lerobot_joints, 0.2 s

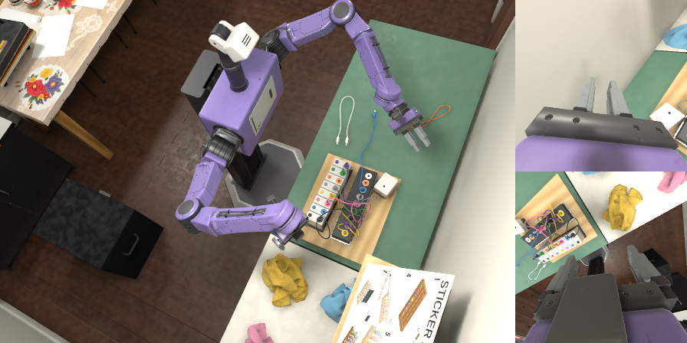R joints 154 67 52 91 -8 -146 101, 441 -419 1209, 0 0 -100, -36 -93 0, 94. L joints 119 31 59 89 50 19 18, 711 43 1148, 79 -50 -34, -59 -49 -64, 25. Torso joints 751. Base. Camera 660 -636 2490, -30 26 -92, 89 42 -17
{"right_j1.pos": 154.4, "right_j2.pos": 66.6, "right_j3.pos": 51.7, "right_j4.pos": 91.1, "right_j5.pos": -7.9, "right_j6.pos": -146.3, "right_j7.pos": 100.8, "right_grip.pos": 100, "left_j1.pos": 119.2, "left_j2.pos": 31.2, "left_j3.pos": 59.4, "left_j4.pos": 88.7, "left_j5.pos": 49.5, "left_j6.pos": 19.4, "left_j7.pos": 17.6, "left_grip.pos": 27, "t1.pos": 750.8, "forward.pos": 0.0, "left.pos": 0.0, "turn_left.pos": 0.0}

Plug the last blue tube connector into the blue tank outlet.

{"right_j1.pos": 154.3, "right_j2.pos": 66.6, "right_j3.pos": 51.7, "right_j4.pos": 91.1, "right_j5.pos": -8.0, "right_j6.pos": -146.3, "right_j7.pos": 100.7, "right_grip.pos": 100, "left_j1.pos": 124.5, "left_j2.pos": 31.6, "left_j3.pos": 53.5, "left_j4.pos": 93.3, "left_j5.pos": 59.7, "left_j6.pos": 44.5, "left_j7.pos": -6.4, "left_grip.pos": 27, "t1.pos": 751.0, "forward.pos": 0.0, "left.pos": 0.0, "turn_left.pos": 0.0}
